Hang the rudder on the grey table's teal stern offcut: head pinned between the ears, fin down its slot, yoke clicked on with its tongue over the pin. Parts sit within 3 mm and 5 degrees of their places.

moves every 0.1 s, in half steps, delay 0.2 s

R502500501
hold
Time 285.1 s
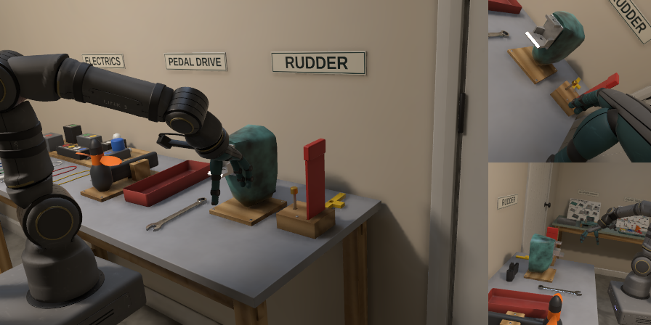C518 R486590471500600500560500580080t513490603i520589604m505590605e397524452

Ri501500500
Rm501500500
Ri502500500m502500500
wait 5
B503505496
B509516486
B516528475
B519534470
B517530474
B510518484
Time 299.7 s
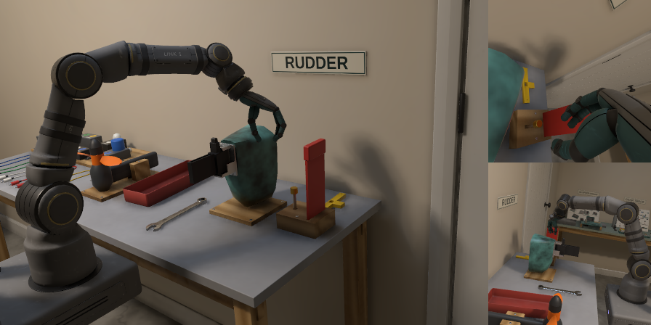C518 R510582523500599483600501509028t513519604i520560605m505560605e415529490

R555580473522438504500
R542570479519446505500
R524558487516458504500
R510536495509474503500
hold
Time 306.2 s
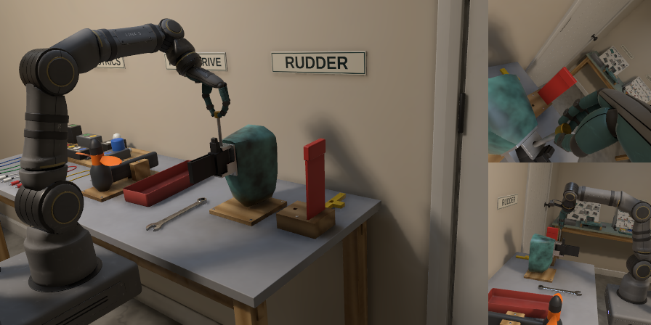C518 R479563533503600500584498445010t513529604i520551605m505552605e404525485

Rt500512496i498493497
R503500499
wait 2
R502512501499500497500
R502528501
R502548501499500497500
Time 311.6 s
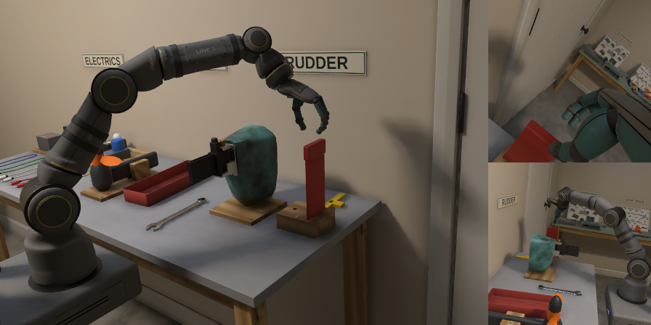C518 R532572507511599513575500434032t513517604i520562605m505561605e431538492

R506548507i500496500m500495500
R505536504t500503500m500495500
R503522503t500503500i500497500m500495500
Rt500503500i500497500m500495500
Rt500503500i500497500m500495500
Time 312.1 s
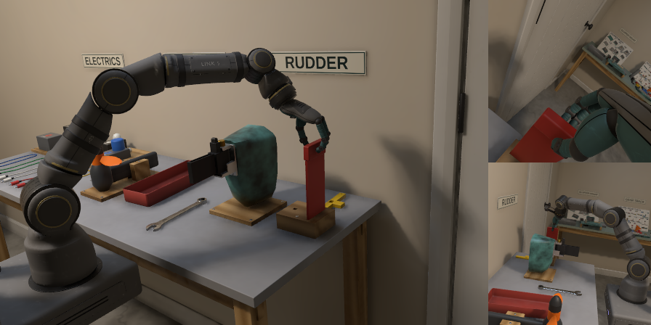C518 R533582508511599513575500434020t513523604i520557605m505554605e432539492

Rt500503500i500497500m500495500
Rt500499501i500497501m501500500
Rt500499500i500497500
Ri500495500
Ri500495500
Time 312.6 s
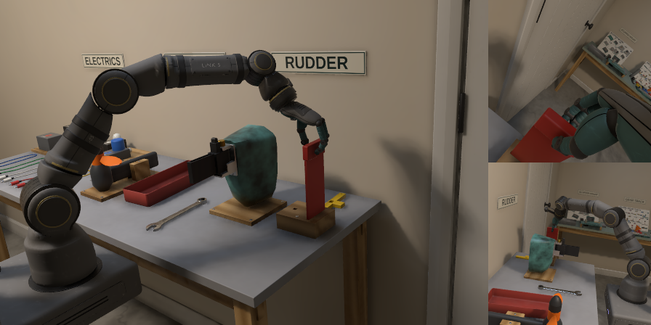C518 R533583508511599513575500434016t513523605i520552605m506551606e432539493

Ri500495500
Rt500504499i500499499m499498499
Rt501511497i499498498m499495498
Rt501517495i499495498m499493497
Rt501517495i498493497m500493497
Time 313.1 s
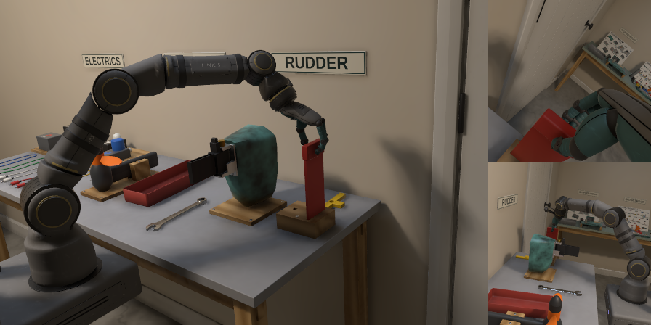C518 R533583508511599513575500434013t513524604i520549605m505550605e432539493

Rt501515496
Ri498492497
hold
Rm499493497
hold
hold
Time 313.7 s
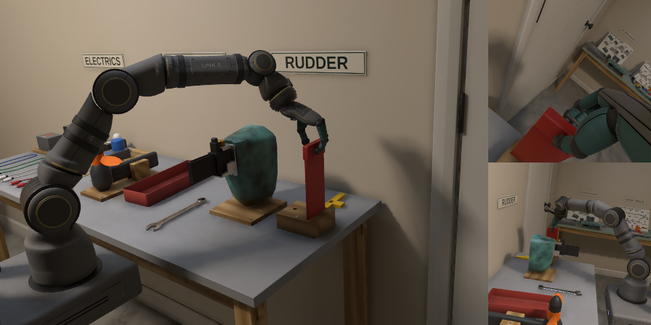C518 R533583508511599513575500434011t513526604i519550605m506549605e432539493

R500472500
R500444500
R498408499
R492390499
R470390502
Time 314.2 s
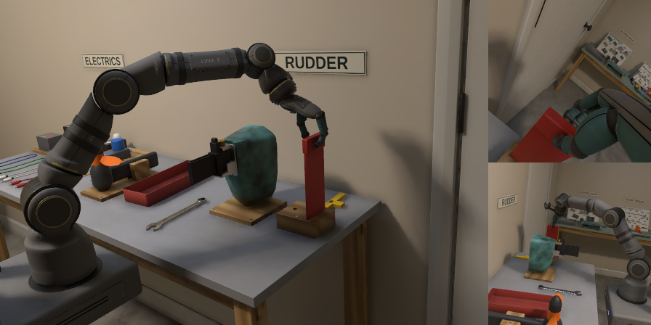C518 R533575508511599513575500434011t513526604i519550605m505549605e432539492

R443402505499500502500
R414420507
R397436507497500503500
R387446505
R385450506497502503500
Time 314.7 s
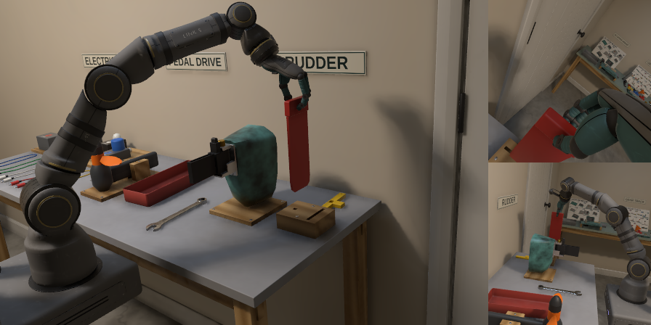C518 R520554509511599512575500434011t513526604i519550605m505549605e424533490

R385450506497500503500
R384450508496500505500
R385450506
R384448508
R388448514497500503500
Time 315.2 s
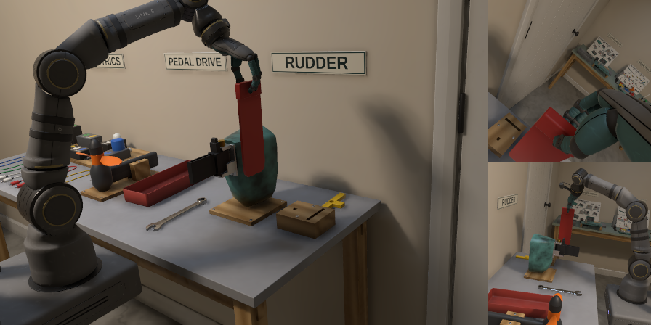C518 R494543510509599510575500434011t513526604i519550605m505549605e406525482

R395446523496500505500
R416448542
R438452554
R462468552499502504500
R479484539
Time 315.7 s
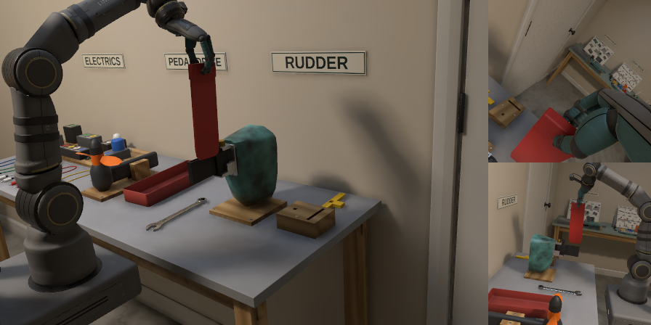C518 R472532516508599508575500434011t513526604i519550605m505549605e400524479

R492504521
R499514508
R502518501t500514495i500493498
R503516499
hold
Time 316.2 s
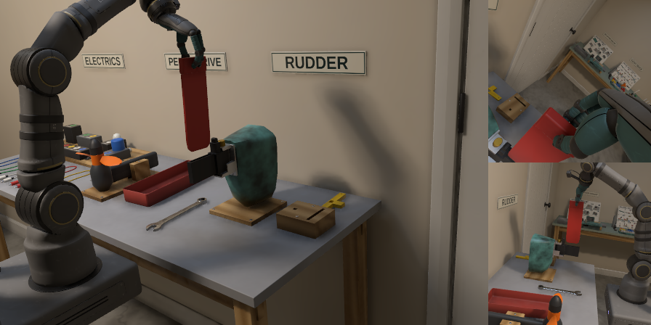C518 R469532521506600508575500433011t513526604i519549605m505549605e401524481

R502504501
hold
hold
hold
hold
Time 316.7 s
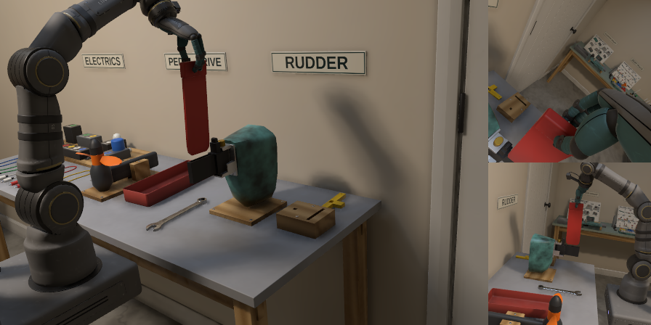C518 R470533521506600508575500433011t512526604i520549605m505550605e400524481

R503500499
hold
hold
hold
R506502496498502499500
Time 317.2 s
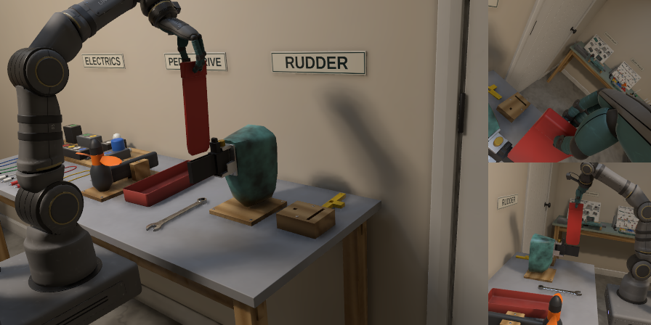C518 R470533521506600508575500433011t512526604i520549605m505550605e400524481

R509504493498504499500
R509508493
R504510495
R501512498
R500510500
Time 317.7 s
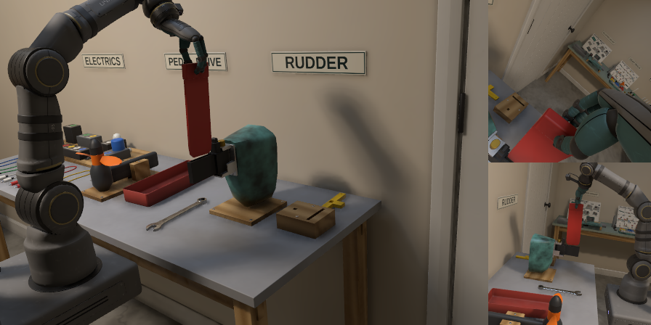C518 R471535520507600507573500432011t512526604i520549605m505550605e400524480

R502506501
hold
Rt502514495m500492496
hold
hold
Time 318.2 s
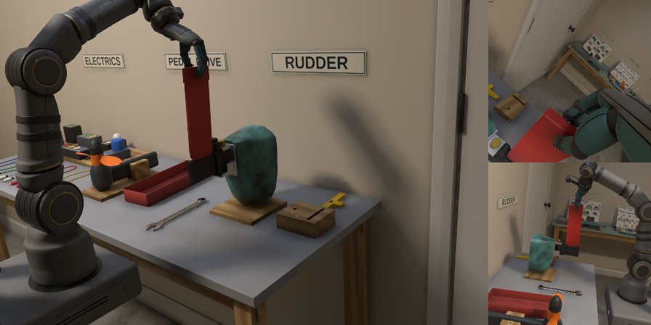C518 R471536520507600507573500432011t512526604i520549605m505550605e400524480

R492512497501500496500
R485524494501502492500
R482542491503502491500
R486556491505500493500
R495574492
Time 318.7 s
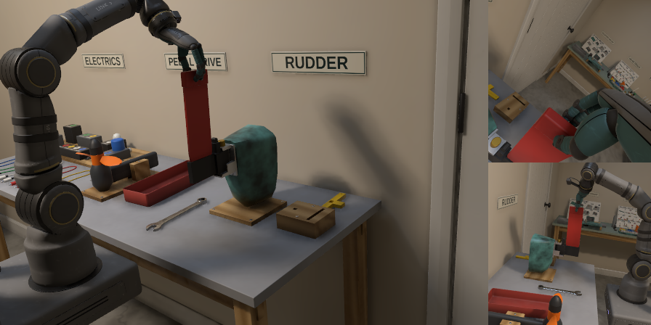C518 R469540519511599507573497432011t513525604i520549605m506549605e396524476

R498588495
R501594498
R500596500
R500596500
R501596498
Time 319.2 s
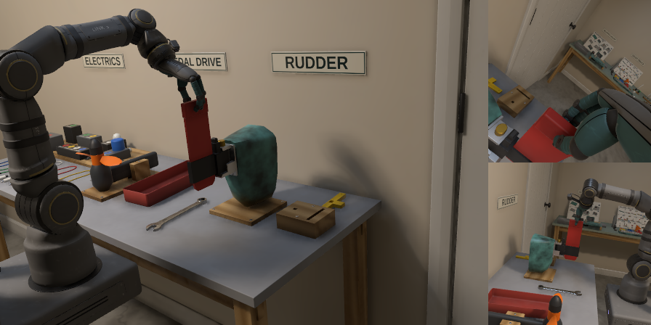C518 R468559518512599509573497432011t513525604i520549605m506549605e392524470

R501586498
R500574500
R502556501
R502542501
R502522501
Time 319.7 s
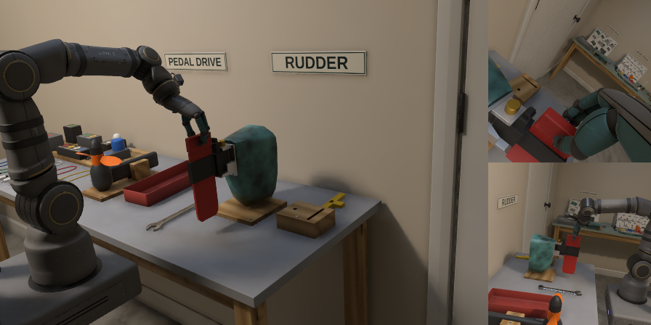C518 R468578518512599509573497432011t513525604i520549605m506549605e392524470

R500510500
hold
hold
hold
R502500501t501507498i499496498m499496498
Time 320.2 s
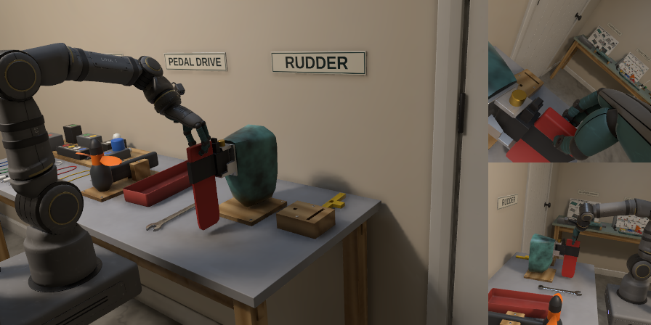C518 R468581518512599509573498432011t513525604i520549605m506549605e392524470

Rt500501500i500499500m500499500
Rt500499500i500501500m500501500
Rt500499500i500502500m500502500
Rt500499500i500503500m500502500
Rt500498500i500503500m500503500
R503500499t500496500i500507500m500506500
Rt500497500m500506500
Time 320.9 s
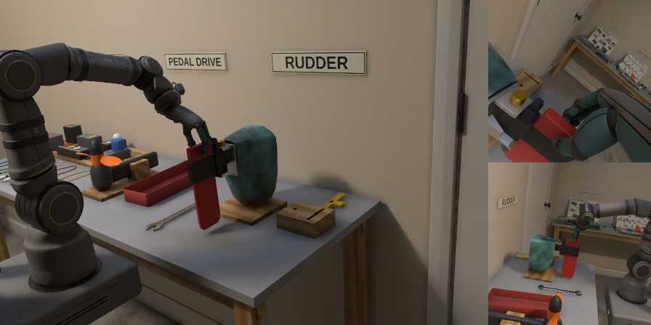C518 R468581518512599509573498432016t513523604i521552605m506552605e392524470

Rt500499500
R500490500
R497470497
R495448496
R494432493
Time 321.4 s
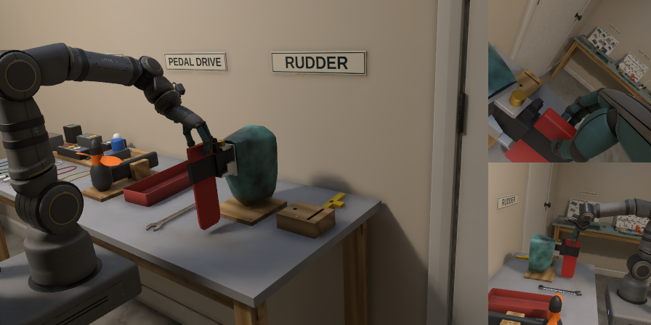C518 R468580518512599509573498432025t513520604i521558605m506558605e391524470

R495430496
R497440497
R498460499
R500480500
hold
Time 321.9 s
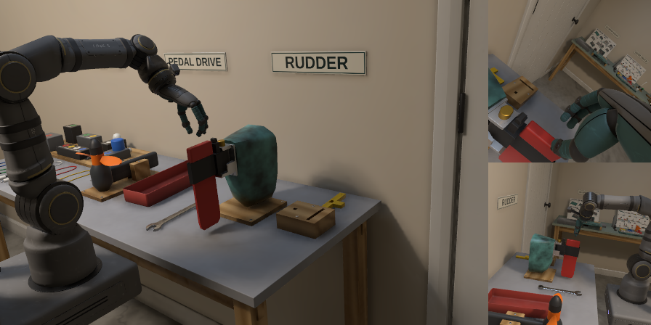C518 R466566517512599509573498432025t513520604i521558605m506558605e390524468

hold
hold
B498497500
B492491500
B485481500
B477472500
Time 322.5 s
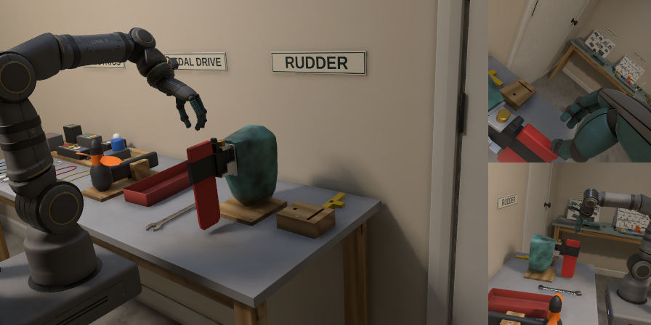C518 R466565517512599509573497432025t513520604i521558605m506558605e390524466

R504498495 B470463501
B464457501
B460451501
B457448500
B456447500
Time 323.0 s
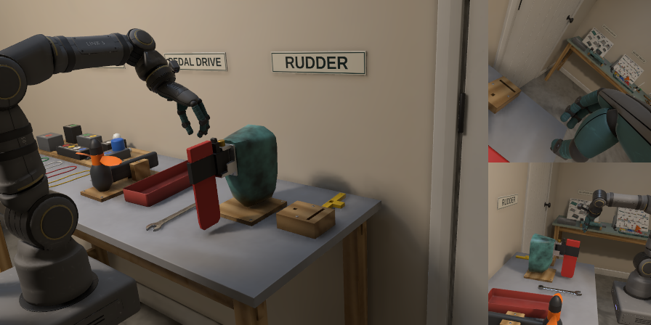C518 R470565494512599509573498432025t513520604i521558605m506558605e394524442

B457448501
B459450501
B463454501
B468460500
B474468500
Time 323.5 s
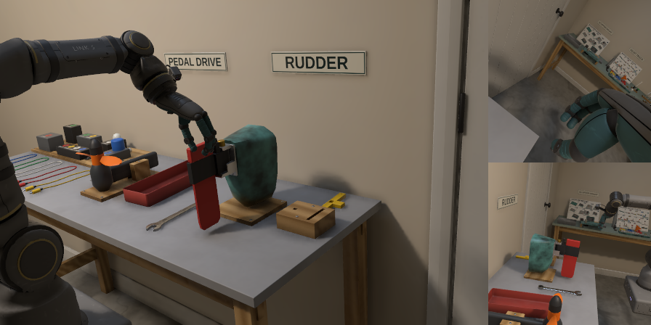C518 R475565460512599509573498432025t513520604i521558605m506558605e400524408

B481477500
B488487501
B496494501
B500496505
B501492511
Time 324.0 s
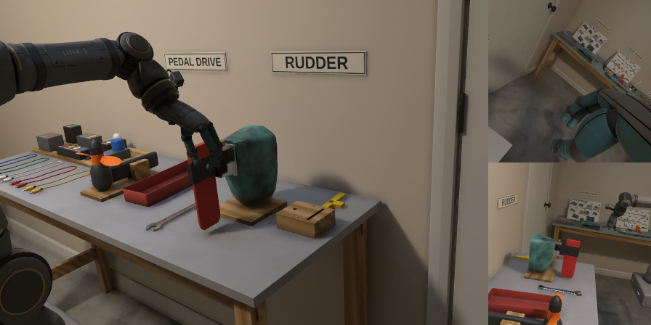C518 R478565444512599509574498432025t513520604i521558605m506558605e402524395

B500485519
B501479526
B501474533
B502469539
B502464545
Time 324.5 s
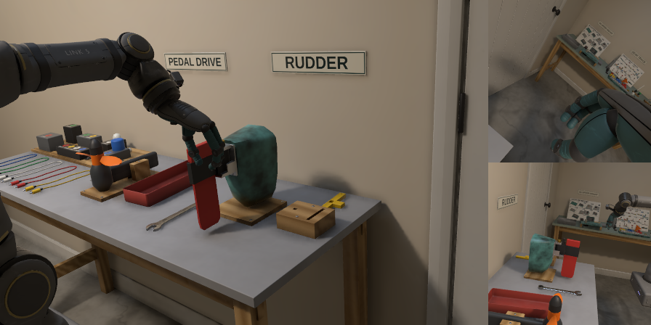C518 R480565445511599510578497437025t513520604i521558605m506558605e408524390

B503459552
B503455558
B504451563
B504447568
B505443572
